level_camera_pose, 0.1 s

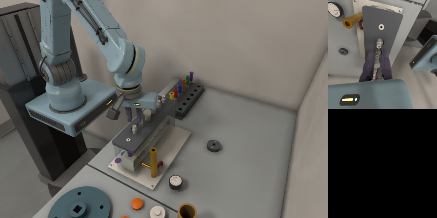R -95 444 523, -1 100 0, -99 -1 11, 17. Camera 1464, 0 62 79, 100 0 0
R476611381499600500401499511017

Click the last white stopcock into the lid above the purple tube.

R479605388499600500400499498017
